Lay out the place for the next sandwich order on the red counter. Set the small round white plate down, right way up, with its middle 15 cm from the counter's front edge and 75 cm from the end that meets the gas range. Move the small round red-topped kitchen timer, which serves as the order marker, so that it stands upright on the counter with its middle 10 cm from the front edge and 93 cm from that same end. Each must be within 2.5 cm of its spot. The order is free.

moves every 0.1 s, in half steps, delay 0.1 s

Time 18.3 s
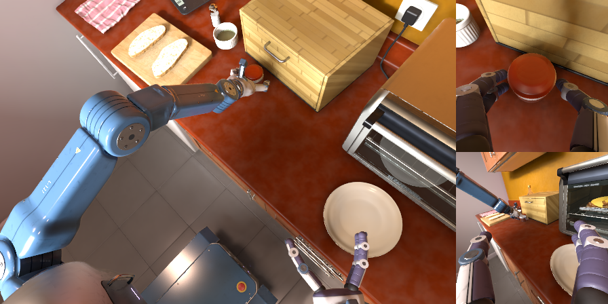C569 R530662255492506599599510508126t500425646i512574647m488574647e528607132 L493703389535566567588501453075t500547646i512455647m488455647e428609302

L481502485t500501500
Lt500495500i500506500m500506500
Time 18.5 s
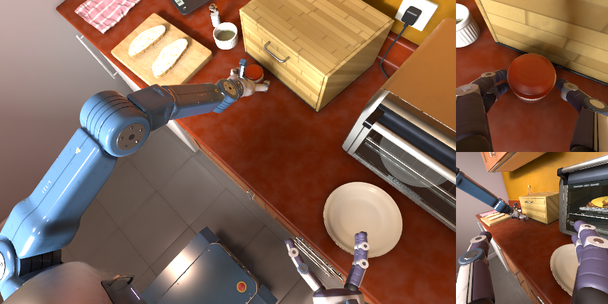C569 R530662255492506599599510508126t500425646i512574647m488574647e528607132 L493703389535566567588501453077t500548645i512454647m488454647e428609302

Lt500488500i500512500m500512500
Lt500488500i500512500m500512500
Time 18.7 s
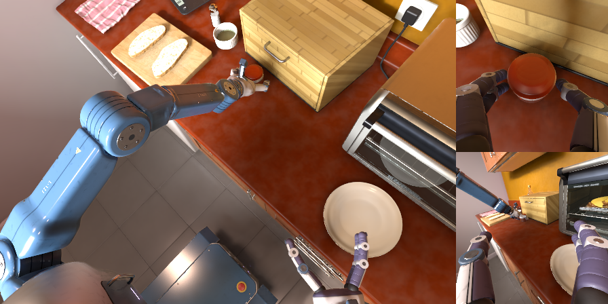C569 R530662255492506599599510508126t500425646i512574647m488574647e528607132 L493703390535566567588501453068t500543645i512459647m488459647e428609302

Lt500489500i500510500m500510500
Lt500499500i500501500m500501500
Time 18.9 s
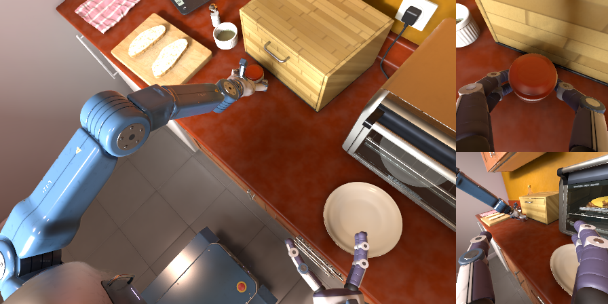C569 R530662255492506599599510508126t500425646i512574647m488574647e528607132 L493703390535566567588501453057t500538646i512464647m488464647e428609302

Lt500495499i500503499m500503499
Lt500490498i500507499m500506499
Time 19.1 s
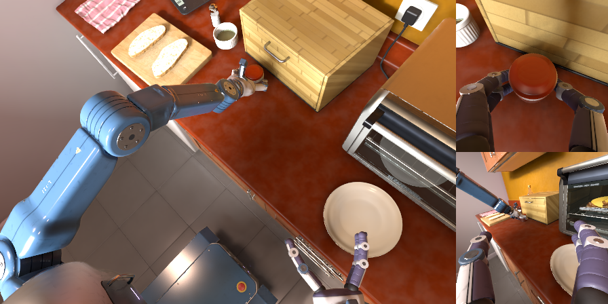C569 R530662255492506599599510508126t500425646i512574647m488574647e528607132 L493703390535566567588501453058t500539646i512463647m488464647e428609302

hold
L481500485t500488498i500510499m500510499
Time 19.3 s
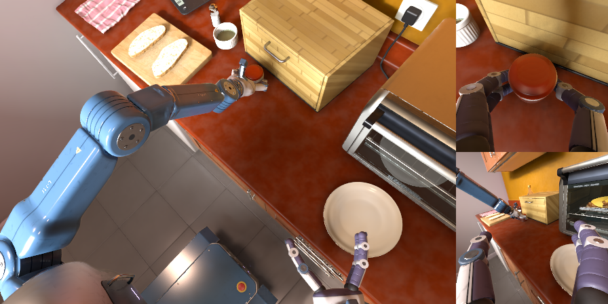C569 R530663255492506599599510508126t500425646i512574647m488574647e528607132 L493703390535566567588501453056t500537645i512464647m488464646e428609302

L481492485
L481484485
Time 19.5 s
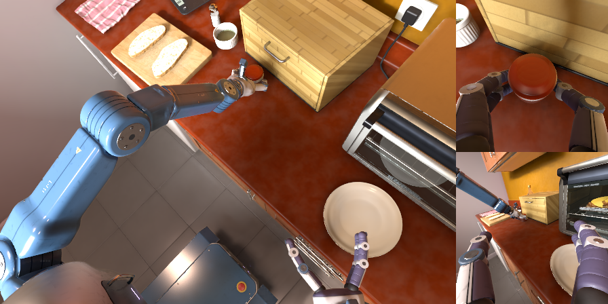C569 R530663255492506599599510508126t500425646i512574647m488574647e528607132 L493702390535566567588501453056t500537645i512464647m488464647e428609302

L480474480
L478464474
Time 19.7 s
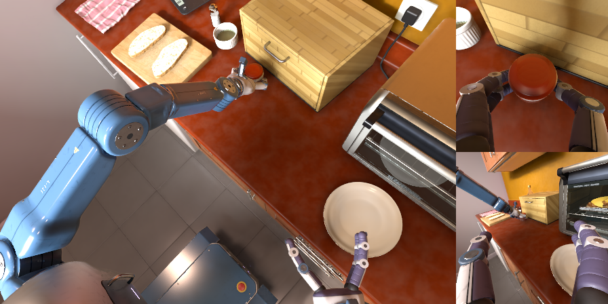C569 R530663255492506599599510508126t500425646i512574647m488574647e528607132 L493701390535566567588501453056t500537645i512464647m488465647e428608302

L475460471
L474466470
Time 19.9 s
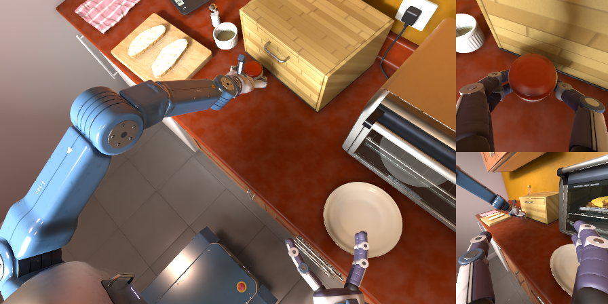C569 R530662255492506599599510508126t500425646i512574647m488574647e528607132 L492695388535566567588501453056t500537645i512464647m488465647e427602300

L478482474
L481496482
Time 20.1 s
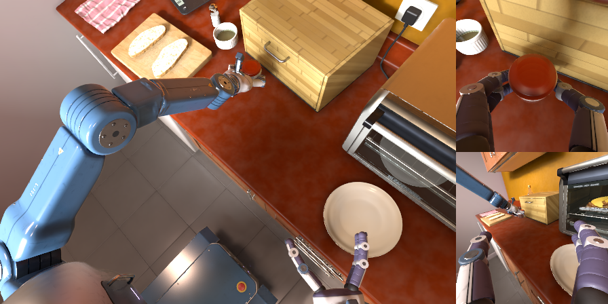C569 R530662255492506599599510508126t500425646i512574647m488574647e528607132 L491692387535566567588501453056t500537645i512464647m488465647e426600299

hold
hold
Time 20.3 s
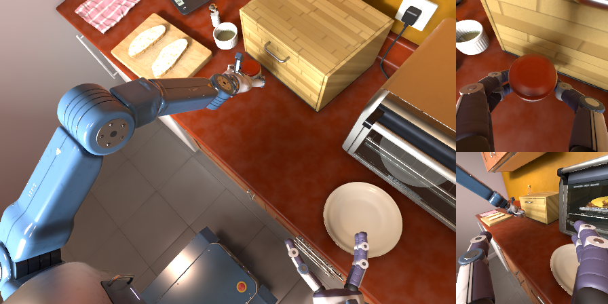C569 R530662255492506599599510508126t500425646i512574647m488574647e528607132 L491692386535566567588501453056t500537645i512464647m488465647e426599299

L470502481502498499500
L452498473502496499500
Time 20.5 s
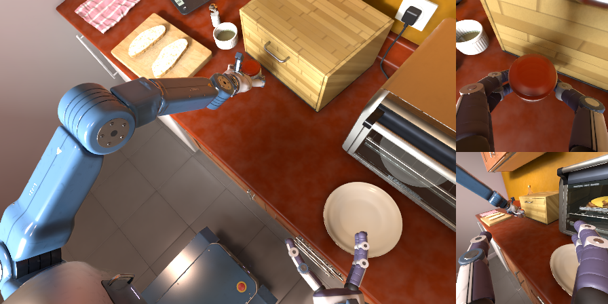C569 R530663256492506599599510508126t500425646i512574647m488574647e528607132 L490692386534566567589501454056t500537645i512464647m488465647e425598299

L434494464502492499500
L420494461502490499500
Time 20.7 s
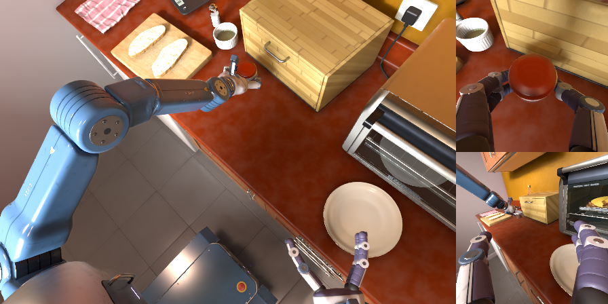C569 R530663255492506599599510508126t500425646i512574647m488574647e528607132 L486692384534565568589500455056t500537645i512464647m488465647e424596299

L408494458503488500500
L401494459501486502500
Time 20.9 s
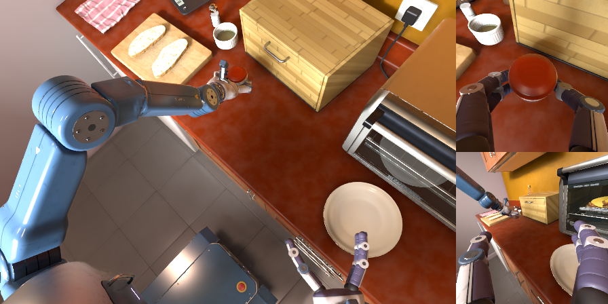C569 R530662255491506599599510508126t500425646i512574647m488574647e528607132 L476691379531565570591500459056t500537645i512464647m488465647e419589298

L396496466500482500500
L397498476500480500500
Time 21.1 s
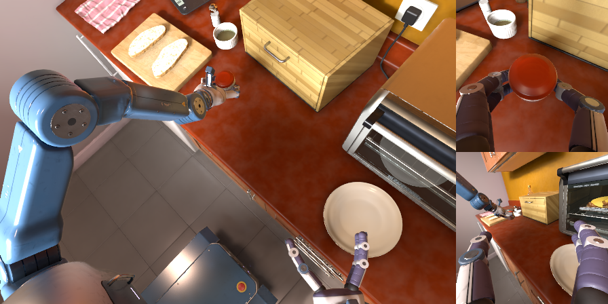C569 R530663255491506599599510508126t500425646i512574647m488574647e528607132 L465690375527564571594499465056t500537645i512464647m488465647e413584298

L403502484501484502500
L412508487501488502500
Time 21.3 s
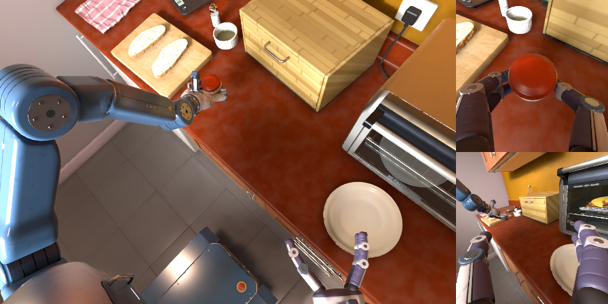C569 R530662255491506599599510508126t500425646i512574647m488574647e528607132 L455690374523564573595499470056t500537645i512464647m488465647e406582301

L432524493500492503500
L455540494500494503500
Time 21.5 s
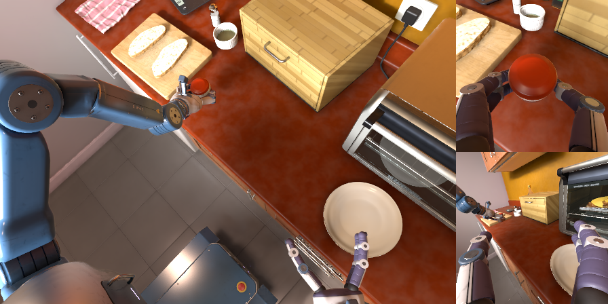C569 R529662255491506599599510508126t500425646i512574647m488574647e528607132 L449692373522564574596499472056t500537645i512464647m488465647e402582302

L475544496
L486540496
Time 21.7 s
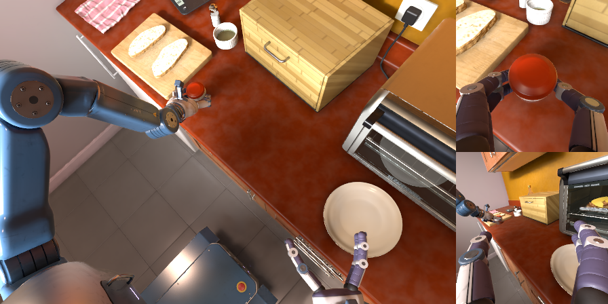C569 R529662255492506599599510508126t500425646i512574647m488574647e528607132 L445698372520564574596500474056t500537645i512464647m488465647e400587306

L490528498
L493518498
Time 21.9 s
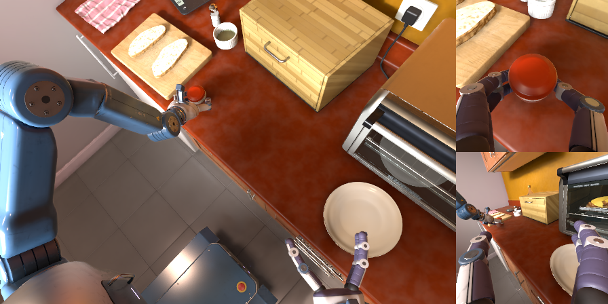C569 R530663255492506599599510508126t500425646i512574647m488574647e528607132 L445702373520564574597500474056t500537645i512464647m488465647e401589308

L495508497
hold
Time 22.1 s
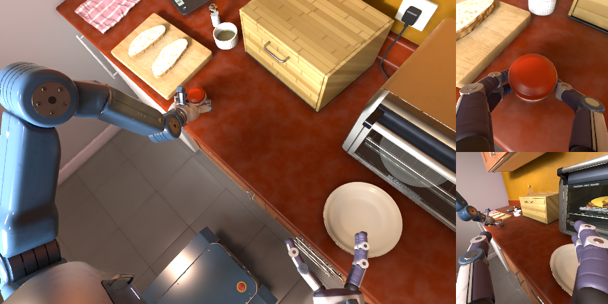C569 R529662255492506599599510508126t500425646i512574647m488574647e528607132 L445703373520564574597500474056t500537645i512464647m488465647e402590308

hold
hold
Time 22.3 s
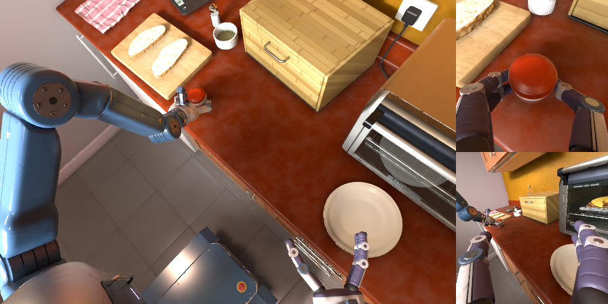C569 R530662255492506599599510508126t500425646i512574647m488574647e528607132 L445703372520564574597500474056t500537645i512464647m488465647e403590308

hold
hold
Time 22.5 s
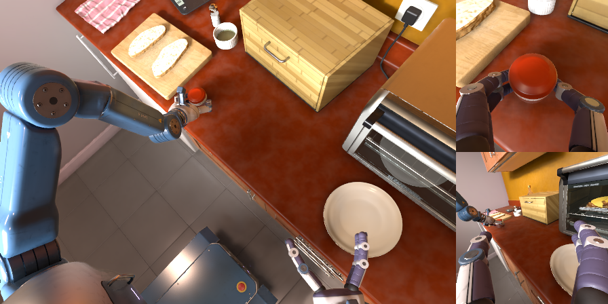C569 R530663255492506599599510508126t500425646i512574647m488574647e528607132 L445703372520564574597500474056t500537645i512464647m488465647e402590308

L492498499
hold
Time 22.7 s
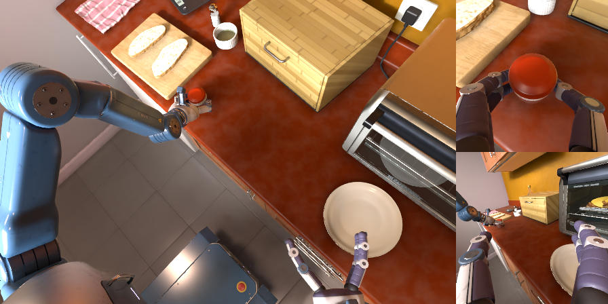C569 R530662255492506599599510508126t500425646i512574647m488574647e528607132 L445703372520565574597500474056t500537645i512464647m488465647e402590308

L493498498
hold
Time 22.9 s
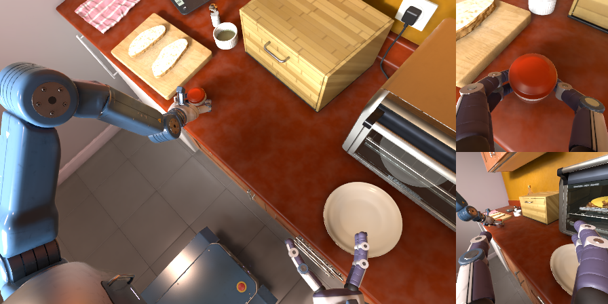C569 R530662255492506599599510508126t500425646i512574647m488574647e528607132 L445703372520565574597500474056t500537645i512464647m488465647e402590308

hold
Lt500491499i500507499m500507499
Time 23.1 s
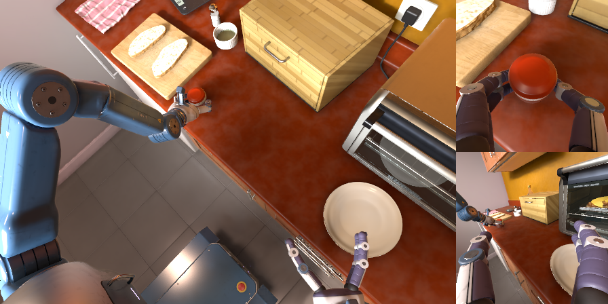C569 R530663255492506599599510508126t500425646i512574647m488574647e528607132 L445703372520565574597500474056t500537645i512464647m488465647e402590308

Lt500497500i500502500m500502500
Lt500501500i500499500m500499500
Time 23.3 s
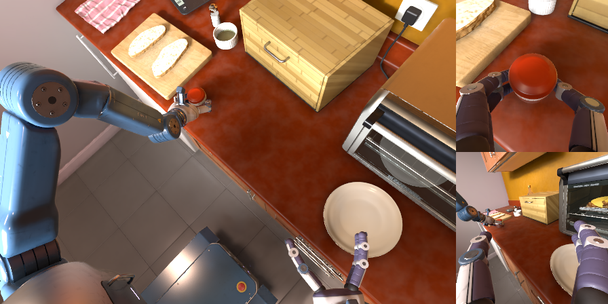C569 R530663255492506599599510508126t500425646i512574647m488574647e528607132 L445703372520565574597500474056t500538645i512464647m488465647e402590308

Lt500503500i500497500m500497500
Lt500505500i500495500m500495500
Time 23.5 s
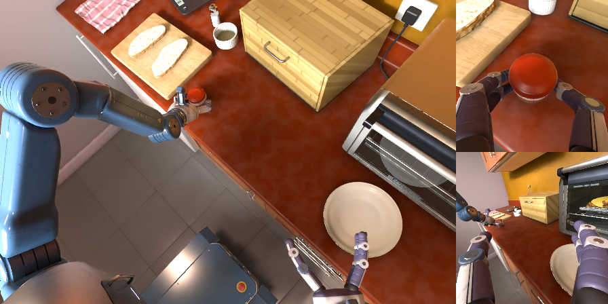C569 R530662255492506599599510508126t500425646i512574647m488574647e528607132 L445703372520564574597500474059t500539645i512463647m488463647e402590308

Lt500513500i500487500m500486500
Lt500510500i500489500m500488500
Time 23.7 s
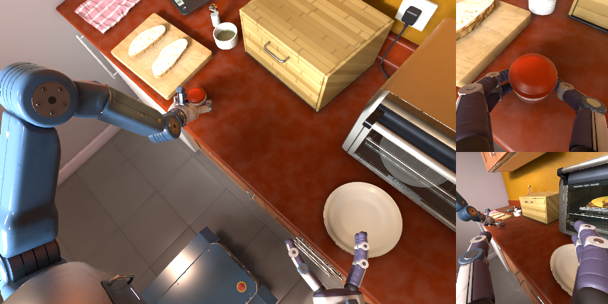C569 R530662255492506599599510508126t500425646i512574647m488574647e528607132 L445703372520564574597500474064t500542646i512461647m488461647e402590308

Lm500492500
hold
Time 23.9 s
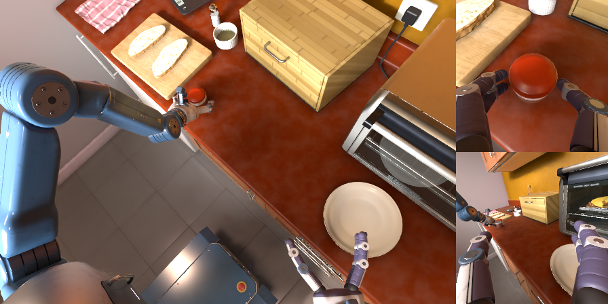C569 R530662255492506599599510508126t500425646i512574647m488574647e528607132 L445703372520564574597500474081t500550646i512452647m488451647e402590308

hold
L495498497
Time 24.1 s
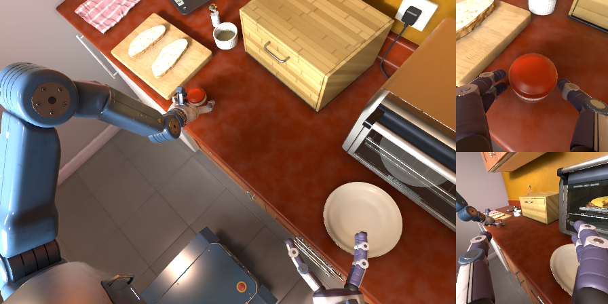C569 R530662255492506599599510508126t500425646i512574647m488574647e528607132 L445703372520564574597500474082t500550646i512451647m488451647e402590308

L491492487
L486484472
